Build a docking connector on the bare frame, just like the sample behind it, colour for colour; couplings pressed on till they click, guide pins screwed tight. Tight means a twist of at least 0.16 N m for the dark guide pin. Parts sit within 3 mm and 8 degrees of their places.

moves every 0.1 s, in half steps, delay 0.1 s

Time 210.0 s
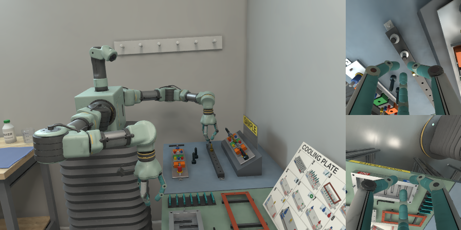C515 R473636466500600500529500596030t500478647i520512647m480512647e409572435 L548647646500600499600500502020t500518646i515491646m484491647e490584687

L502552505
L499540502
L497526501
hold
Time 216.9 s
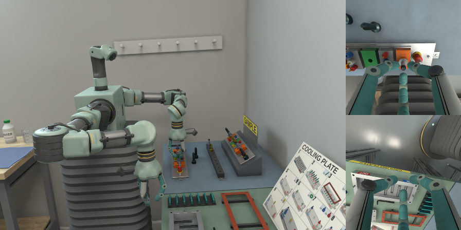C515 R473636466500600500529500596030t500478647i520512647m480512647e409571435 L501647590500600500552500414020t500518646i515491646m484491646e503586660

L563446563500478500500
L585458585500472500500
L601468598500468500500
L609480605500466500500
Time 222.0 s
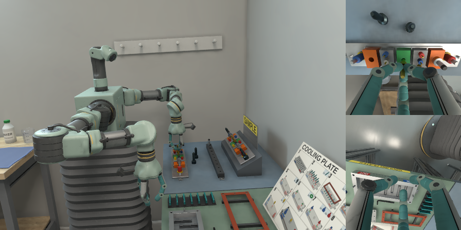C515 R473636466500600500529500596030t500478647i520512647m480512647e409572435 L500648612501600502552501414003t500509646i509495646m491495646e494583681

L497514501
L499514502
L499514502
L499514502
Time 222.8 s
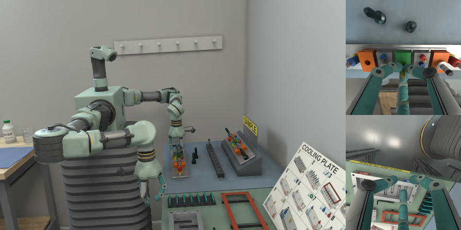C515 R473636466500600500529500596030t500478647i520512647m480512647e409572435 L500652612501600502552501414003t500509646i509495646m491495646e494586681

hold
hold
Lt500493497i489505494m511505494
Lt500498499i496502498m504502498
Lt500501500i501500500m499500500
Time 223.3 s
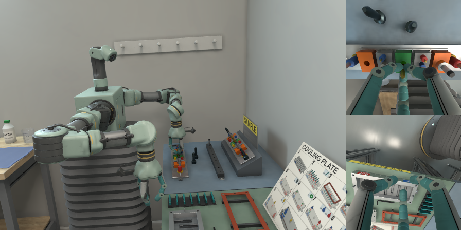C515 R473636466500600500529500596030t500478647i520512647m480512647e409572435 L500653612501600502552501414004t500509646i509495646m491495646e494586681

Lt500502500i502499500m498499500
Lt500503500i503498500m497498500
L499500502t500504500i503498500m497498500
Lt500505500i504497500m497498500
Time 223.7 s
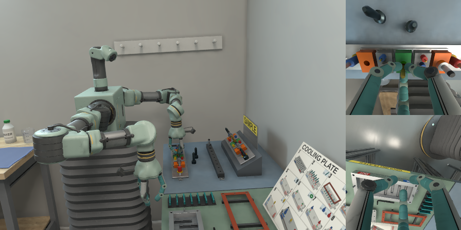C515 R473636466500600500529500596030t500478647i520512647m480512647e409572435 L500653612501600502552501414009t500512646i511494647m488494646e494587681

hold
Lm498499500
Lt500501500m499499500
L497496501
L497486501
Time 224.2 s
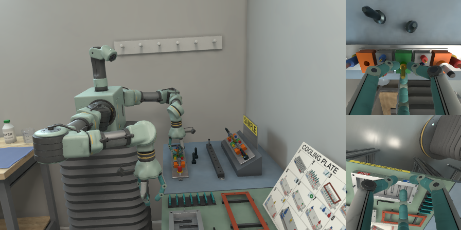C515 R473636466500600500529500596030t500478647i520512647m480512647e409572435 L500653612501600502552501414018t500517646i515492647m485492646e494587681

L497472501
L499454502
L500444504e501474503
L508444514500496500500e496472511
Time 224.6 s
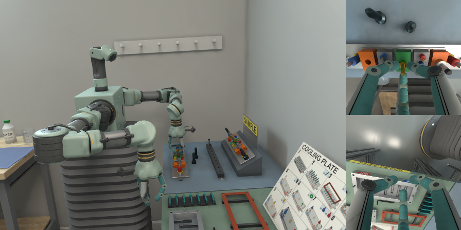C515 R473636466500600500529500596030t500478647i520512647m480512647e409572435 L500650612501600502552501414018t500517646i515492647m485492646e494585681

L524452527500492500500
L550464553500484500500
L576476577498478499500
L598486599497470501500
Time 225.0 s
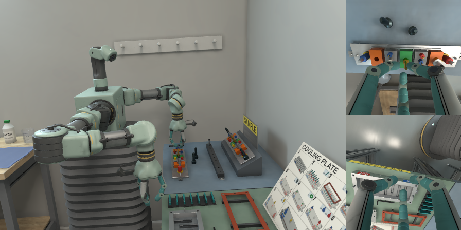C515 R473636466500600500529500596030t500478647i520512647m480512647e409572435 L503643615501600502554501416018t500517646i515492647m485492646e492580684

L610492610497466501500
L616496616498464499500
L618498617500464500500
L618498617500464500500
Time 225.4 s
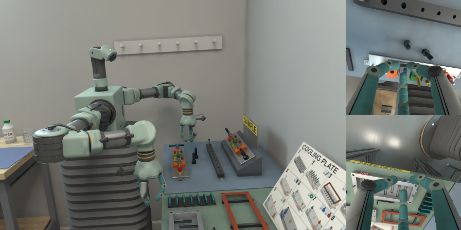C515 R473636466500600500529500596030t500478647i520512647m480512647e409572435 L519641630500600501568500426018t500517646i515492647m485492646e486578692

L618498617500464500500
L614504612499464497500
L604514604499466497500
L580532582499474497500
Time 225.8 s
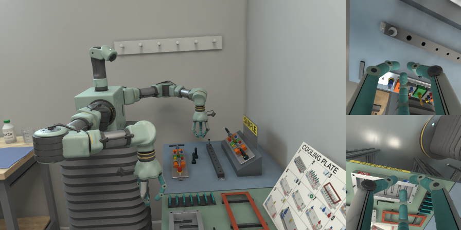C515 R473636466500600500529500596030t500478647i520512647m480512647e409572435 L537642648499600500580501441018t500517646i515492647m485492646e485577694

L554548558501482498500
L528558532501490498500
L513560514
L503556506
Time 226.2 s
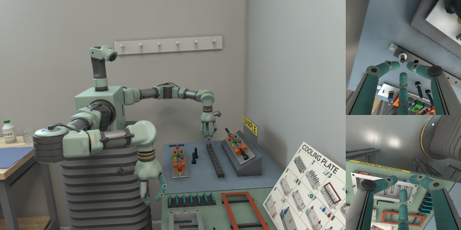C515 R473636466500600500529500596030t500478647i520512647m480512647e409572435 L548648659499600500587500451018t500517646i515492647m485492646e486581692

L499548502
L497534501
hold
hold
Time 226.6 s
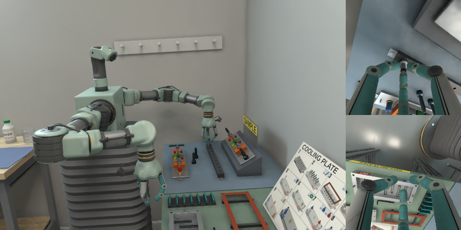C515 R473636466500600500529500596030t500478647i520512647m480512647e409572435 L549656660500600500588500452018t500517646i515492647m485492646e487585691

hold
hold
Lt500497500i496502500m503502500
Lt500496500m504502500
Lt500496500i495502500m504502500
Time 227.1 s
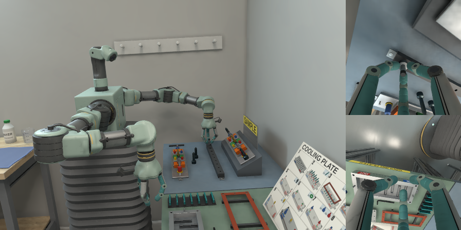C515 R473636466500600500529500596030t500478647i520512647m480512647e409572435 L549657659500600500588500452017t500516646i515492647m485492646e487586691

Lt500496500i495503500m504502500
Lt500496500i499500500m504502500
Lt500499499i497502498m502501499
Lt500495497i491505495m507504495
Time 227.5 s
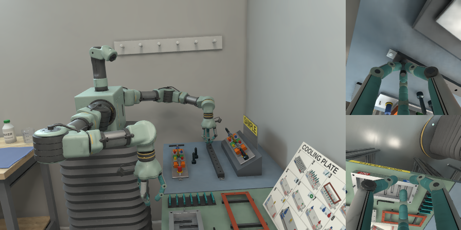C515 R473636466500600500529500596030t500478647i520512647m480512647e409572435 L549657659500600500588500452009t500512647i511493648m489494647e487586691

Lt500493496i488507493m510506494
L497494501i490506494m509505495
L497474501
L496450500
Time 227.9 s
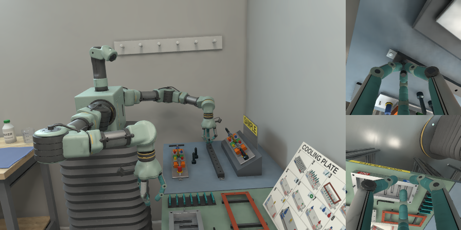C515 R473636466500600500529500596030t500478647i520512647m480512647e409572435 L549657659500600500588500452007t500512646i510495646m490495646e487586691

L482434495500506500500i491505495
L463430484500512500500
L432434471500522500500t500492496i489506494m511505494
L403440457500530500500i488506493m512506493
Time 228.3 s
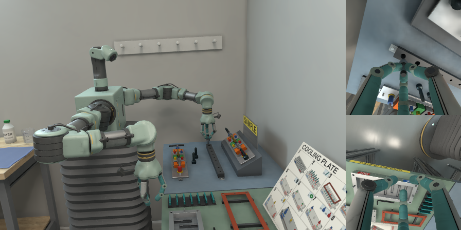C515 R473636466500600500529500596030t500478647i520512647m480512647e409571435 L546648658500600500586500449007t500512646i510495646m490495646e486582693

L377452445500538500500t500490495i487507492m513507492
L363462437500540500500
L356476433499542502500
L355486432499542502500
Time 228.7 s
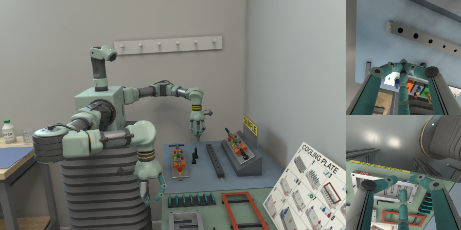C515 R473636466500600500529500596030t500478647i520512647m480512647e409571435 L529641650501600501575499433007t500511646i510494646m490495646e480577699

L358498434499542502500
L365510438499540502500
L389526449499532502500
L414536461499524502500
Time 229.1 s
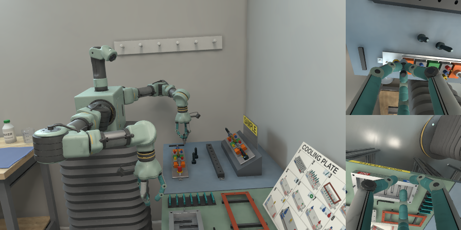C515 R473636466500600500529500596030t500478647i520512647m480512647e409572435 L508641639501600500558500419007t500511646i510494646m490495646e477577702

L448534478
L474524490
hold
hold
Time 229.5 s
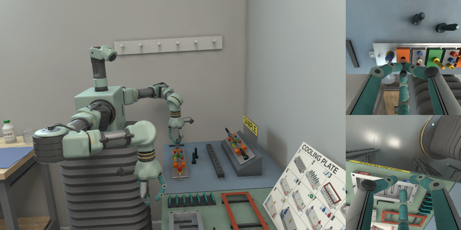C515 R473636466500600500529500596030t500478647i520512647m480512647e409572435 L499646635501600500552500414007t500511646i510494646m490495646e477580702

hold
L497498501
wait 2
L499500502
L498502503
L498506503
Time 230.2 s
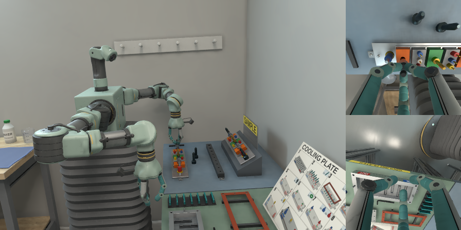C515 R473636466500600500529500596030t500478647i520512647m480512647e409572435 L499646635500600500552500414007t500511646i510494646m490495646e477581702

L498508503
L498510503
L498510503
L499512502
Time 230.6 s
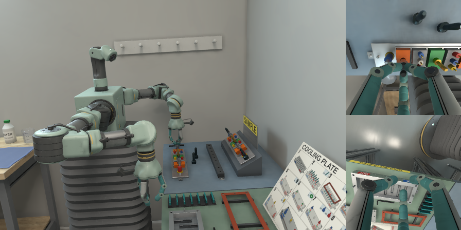C515 R473636466500600500529500596030t500478647i520512647m480512647e409572435 L499648635500600500551500414007t500511646i510494646m490495646e477582702

L499512502
L497512501
L497512501
L497510501
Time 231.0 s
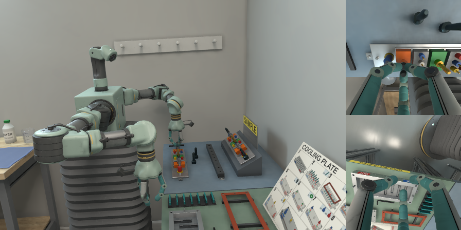C515 R473636466500600500529500596030t500478647i520512647m480512647e409572435 L499650635500600500552500414007t500511646i510494646m490495646e477583702

L499510502
L499510502
L499512502
L497510501
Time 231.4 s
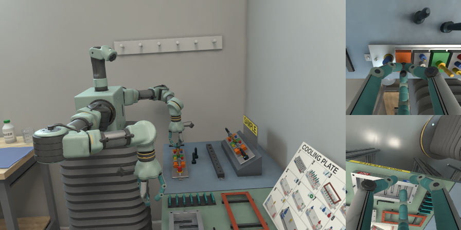C515 R473636466500600500529500596030t500478647i520512647m480512647e409572435 L500652635500600500551500414007t500511646i510494646m490495646e477584702

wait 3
Lt500495498i494504497m507503497
Lt500500501i499500500m500500501
Lt500502500i501499500m499499500
Lt500503500i502499500m498499500
Lt500504499i503498499m497498499
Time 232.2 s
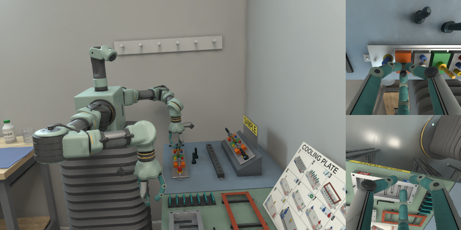C515 R473636466500600500529500596030t500478647i520512647m480512647e409572435 L499653635501600500552500414009t500513647i511494647m489494647e477585702

Lm497498500
Li503498500
Lt500502500m498499500
L498492503
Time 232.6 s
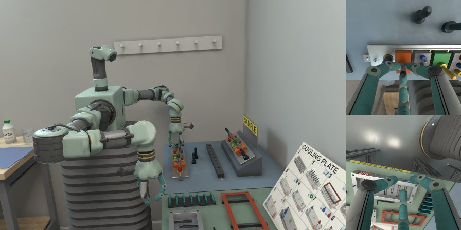C515 R473636466500600500529500596030t500478647i520512647m480512647e409572435 L499654635500600500552500414017t500517646i514492646m486492646e477585701

L498482503i501499500m499499500
L498468503t500501501
L499456502
L505448498500490500500
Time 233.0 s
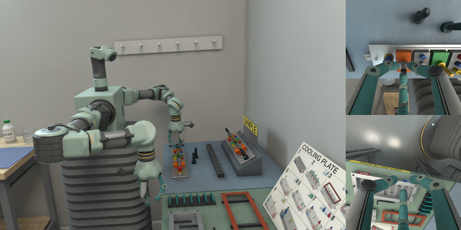C515 R473636466500600500529500596030t500478647i520512647m480512647e409572435 L499651635500600500552500414020t500518646i515491646m485491646e477584702

L515446494500470500500
L534454489500440500500
L554470482500410500500
L568490476499390502500
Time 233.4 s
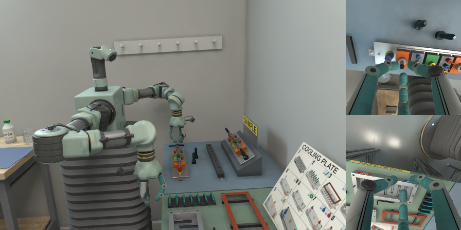C515 R473636466500600500529500596030t500478647i520512647m480512647e409572435 L502643634501600500566500425020t500519647i516491646m485491646e478580701

L576506474499378502500
L579516473500372500500
L576522474500370500500
L571526476500386500500
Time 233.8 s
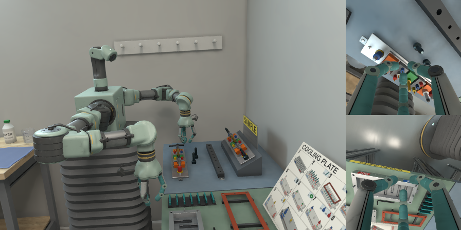C515 R473636466500600500529500596030t500478647i520512647m480512647e409572435 L514644630500600500598500479020t500519647i516491646m485491646e484584695

L563526478500412500500
L548520484500444500500
L530512492
hold
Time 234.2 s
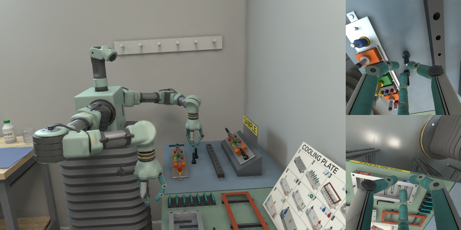C515 R473636466500600500529500596030t500478647i520512647m480512647e409572435 L524648627499600500597501525020t500519647i516491646m485491646e488589688

hold
hold
hold
L499512502t500501500i502499501m498499501
L502528501499502497500
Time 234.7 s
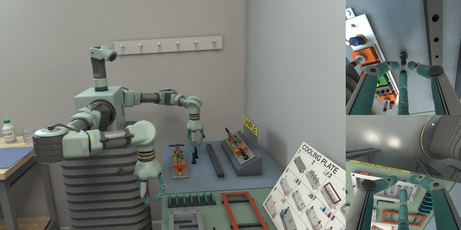C515 R473636466500600500529500596030t500478647i520512647m480512647e409572435 L525649627499600500596501528020t500519647i516491646m485491646e489590687

L502538501t500501500i501500500
L499540502m499500500
L499528502501500498500
hold
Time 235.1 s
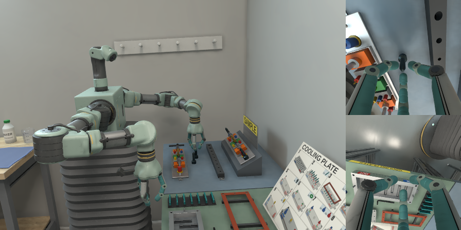C515 R473636466500600500529500596030t500478647i520512647m480512647e409572435 L526654626500600500596500527023t500520647i517490646m483490647e489593687

hold
hold
hold
Lt500495500i497502500m504502500
L496498503i496502500m505502500
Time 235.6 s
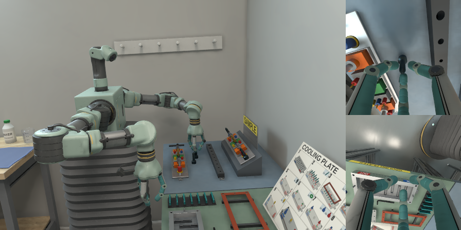C515 R473636466500600500529500596030t500478647i520512647m480512647e409572435 L526656626501600500596499527023t500520647i517490646m483490647e489594686

Lt500495500i496502500m505503500
Lt500495500i496502500m505503500
Lt500495500i496503500m505503500
Li499500500m505503500
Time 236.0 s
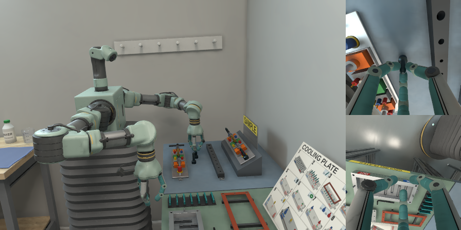C515 R473636466500600500529500596030t500478647i520512647m480512647e409572435 L526656627501600500596499527012t500513647i513492647m488493647e489594686

Lt500492496i490506494m510506494
Lt500485491i481511487m519511486
Lt500485491i480511487m519511486
hold
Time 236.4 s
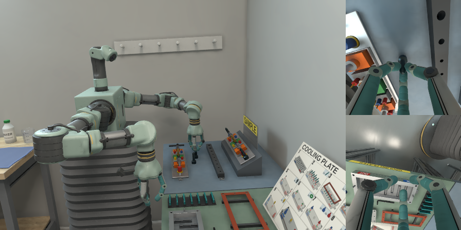C515 R473636466500600500529500596030t500478647i520512647m480512647e409572435 L526656627500600500596499527008t500511646i512493646m490495647e489594686

Li481511488m518510488
L497492501
L496486503500496500500
L490464510500472500500
L481444521500442500500
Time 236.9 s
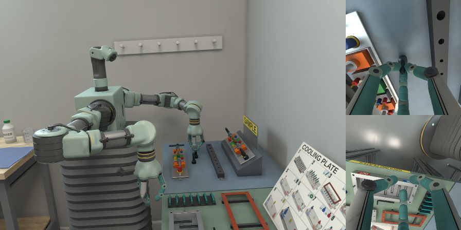C515 R473636466500600500529500596030t500478647i520512647m480512647e409572435 L526655626501600500596499528008t500511646i512493646m490495646e489594686

L467432534500408500500
L457432547500386500500i480512487m519510487
L448440556500374500500t500483490i478513484m522512484
L442450562500368500500t500481488i475515482m524513482e452512553
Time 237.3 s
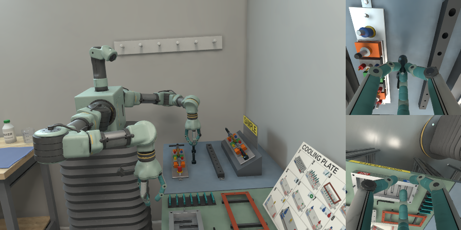C515 R473636466500600500529500596030t500478647i520512647m480512647e409572435 L522647630501600501579499562008t500511646i512493646m490495646e486592691

L438460566500366500500i474515481m525513481
L435468567499366502500t500481488
L435476571499366502500
L435486571499366502500e432514556
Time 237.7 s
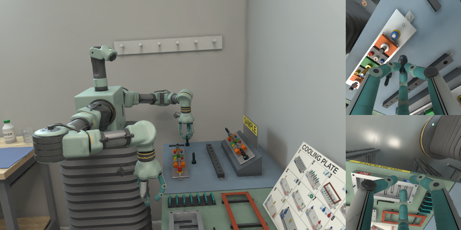C515 R473636466500600500529500596030t500478647i520512647m480512647e409571435 L513640640500600501520499598007t500511646i512493646m491495646e478594699

L436502569500366500500e425520556
L438520566500368500500e424526549
L447542553500384500500
L461556540501406503500
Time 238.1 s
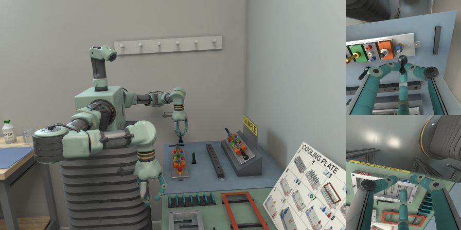C515 R473636466500600500529500596030t500478647i520512647m480512647e409572435 L503640650500600500451500587007t500511646i512493646m491494646e467597708

L477550524501440503500
L489534512
L495516504
L497506501
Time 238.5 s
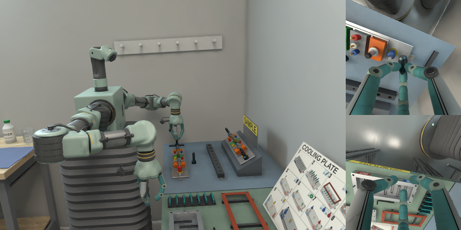C515 R473636466500600500529500596030t500478647i520512647m480512647e409572435 L499648655499600500420499560007t500511646i512493646m491495646e459603711

hold
hold
hold
L499500502498500499500
L501502503
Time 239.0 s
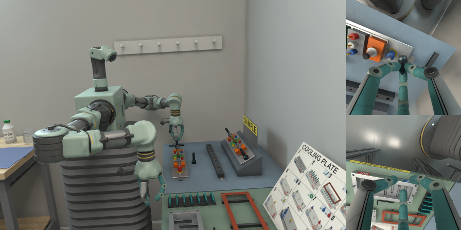C515 R473636466500600500529500596030t500478647i520512647m480512647e409572435 L499649655499600500419499559007t500511646i512493646m491494646e459603711

L500504504
L498508503499500497500
L499510502
L497510501i475516481
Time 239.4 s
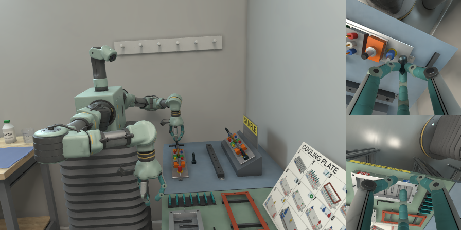C515 R473636466500600500529500596030t500478647i520512647m480512647e409572435 L499650656499600500419500559007t500511646i512493646m491494646e458604711

L500510500
L497510501
L497508501
L497504501
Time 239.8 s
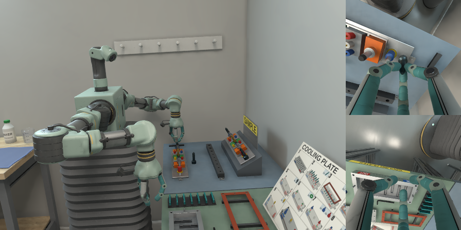C515 R473636466500600500529500596030t500478647i520512647m480512647e409572435 L499652656500600500419500559007t500511646i512493646m491495646e457605711

hold
R497498501
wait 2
L498500499500520500500t501482490i476515483m524511483
L498500499500544500500t501483490i477514483m523511483
L498500499500584500500t501484490i478514484m523510484
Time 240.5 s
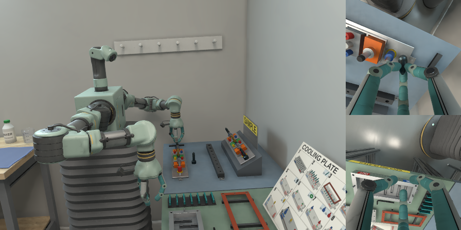C515 R473636466500600500529500596030t500478647i520512647m480512647e409572435 L499652656500600500420500560007t500511646i512493646m491495646e457605711

L498502499500618500500t501484491m522510485
L497502501500644500500t501484491i479514485
L496502500502656501500t501484491i479513485
L496502500502662501500t501484491
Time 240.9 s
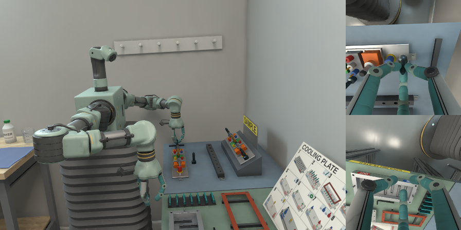C515 R473636466500600500529500596030t500478647i520512647m480512647e409572435 L499652656500600500460500592007t500511646i512494646m491495646e458602712

L496502500503662499500t501484492m521509486
L495502502500664500500
L495502502500664500500
L496502503500664500500t501484491i480513486
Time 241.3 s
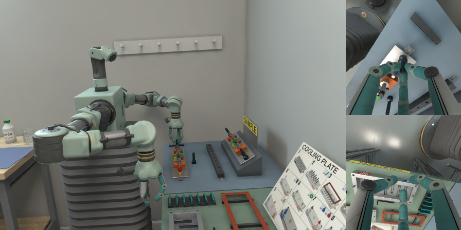C515 R473637466500600500529500596030t500478647i520512647m480512647e409572435 L499652655500600501543499590007t500511646i512494646m490495646e459596713

L496502503502662501500
L495502504503662499500
L495502504503662499500
L495502504500662500500
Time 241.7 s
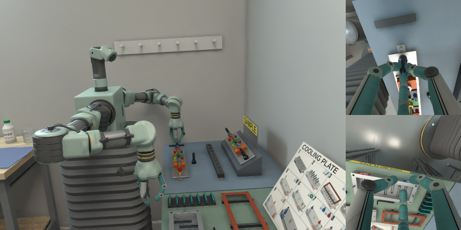C515 R473636466500600500529500596030t500478647i520512647m480512647e409572435 L499652655500600501596499527007t500511646i512493646m490495646e460592713

L497502505500662500500
L497502505500664500500
L497502505501664498500
L499502506503664499500
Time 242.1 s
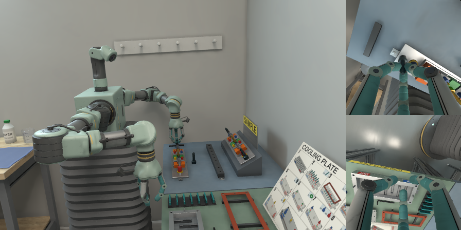C515 R473637466500600500529500596030t500478647i520512647m480512647e409572435 L499652655501600500583499445007t500511646i512493646m490495646e460587714

L500502504503662499500
L500502504502662501500e507468499
L500502504500662500500
L500502504500664500500
